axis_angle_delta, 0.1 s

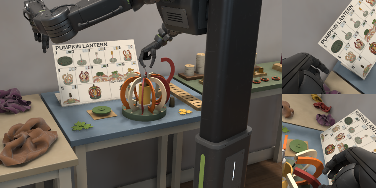R 412 -88 999, -13 16 -98, 80 61 -1, 19, tips 13 24 105, 20 55 105, 5 55 105, -8 34 55, -18 33 50. L 574 334 1111, 0 0 -100, -82 57 0, 45, tips 13 0 104, 13 -79 105, 6 -37 62, -8 -34 55, -18 -32 50. Base. Camera -823 1020 1472, 71 -61 -35, -65 -76 1

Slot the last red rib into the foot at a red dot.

right position: 2.6 -5.4 0.3; rotation: -0.25 -0.09 -0.97 10.9; gripper: 1.9; thumb: 0.0 0.0 0.0; index: 0.0 0.0 0.0; middle: 0.0 0.0 0.0; ring: 0.0 0.0 0.1; little: 0.1 0.0 0.0
left position: 0.0 0.0 0.0; gripper: 4.6; thumb: 0.0 0.0 0.0; index: 0.0 0.0 0.0; middle: 0.0 0.0 0.0; ring: 0.0 0.0 0.0; little: 0.0 0.0 -0.1
